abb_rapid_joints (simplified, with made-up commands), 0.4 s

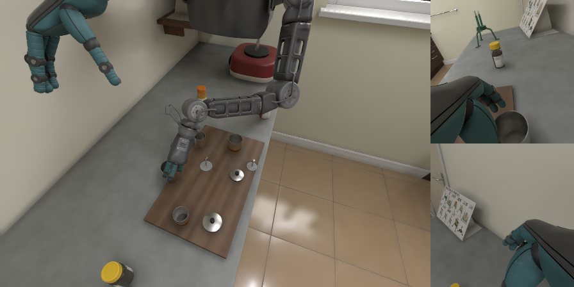R joints 104 10 -85 65 58 -99 125, 698 -46 503, 39 24 -89, 41 -91 -7, 96, tips 15 -12 123, 21 106 124, 4 106 125, -13 107 122. L joints 26 11 -49 90 0 -68 74, 565 -22 90, 10 -34 -94, -97 -26 -1, 72, tips 15 -4 124, 24 -90 126, 6 -91 125, -10 -41 66. Torso joints 540. Base. Camera 890 261 681, -62 -22 -76, -34 94 1
T_ROB_R: MoveAbsJ [104.0,9.7,-85.0,64.7,57.9,-98.7,124.6], v10, fine, tool0;
T_ROB_R: g_MoveTo 96.0;
T_ROB_R: Set_thumb [14.9,-12.0,123.1];
T_ROB_R: Set_index [21.1,105.6,124.2];
T_ROB_R: Set_middle [3.9,106.3,125.3];
T_ROB_R: Set_ring [-12.5,106.7,121.6];
T_ROB_L: MoveAbsJ [26.4,10.8,-49.2,90.4,-0.3,-67.6,74.1], v10, fine, tool0;
T_ROB_L: g_MoveTo 71.9;
T_ROB_L: Set_thumb [14.9,-3.5,124.5];
T_ROB_L: Set_index [24.1,-90.0,125.6];
T_ROB_L: Set_middle [6.2,-90.8,125.5];
T_ROB_L: Set_ring [-9.8,-40.7,65.7];
Set_torso [539.8];
Set_base [0.0,0.0,0.0];

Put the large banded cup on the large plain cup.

T_ROB_L: MoveAbsJ [25.9,9.3,-49.6,86.7,-1.5,-64.3,75.0], v60, fine, tool0;
T_ROB_L: g_MoveTo 72.6;
T_ROB_L: Set_thumb [15.0,-3.1,124.4];
T_ROB_L: Set_index [24.1,-90.3,125.6];
T_ROB_L: Set_middle [6.1,-91.3,125.5];
T_ROB_L: Set_ring [-9.8,-40.6,65.3];
Set_base [0.1,0.0,0.0];
